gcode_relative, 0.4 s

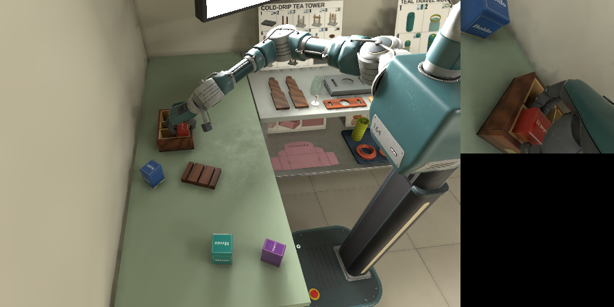R 603 -354 79, -1 -36 -93, 100 -2 0, 45, tips 15 17 124, 24 77 126, 6 77 125, -10 43 56, -22 42 51. Base. Camera 544 430 787, -10 -66 -74, -99 15 0

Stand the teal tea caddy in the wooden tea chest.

G91 G1 X-0.8 Y0.3 Z9.9 A0.0 B0.0 C0.0 S47.7
M100 (ring) 0.1 -1.5 4.3
M100 (little) 0.3 -1.6 3.8
